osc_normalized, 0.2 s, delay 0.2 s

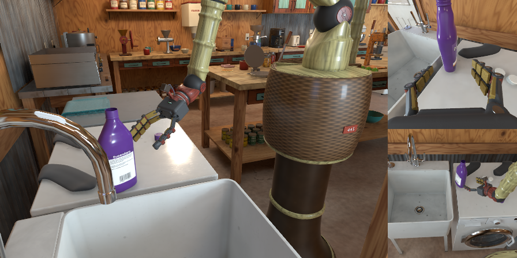R 60 -708 115, 42 -75 -51, -87 -48 -1, 105. Camera 832 -795 463, -88 29 -38, 32 95 -1

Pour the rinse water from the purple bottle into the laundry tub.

[0.065, -0.048, -0.017, 0.000, -0.001, -0.007, -0.59]
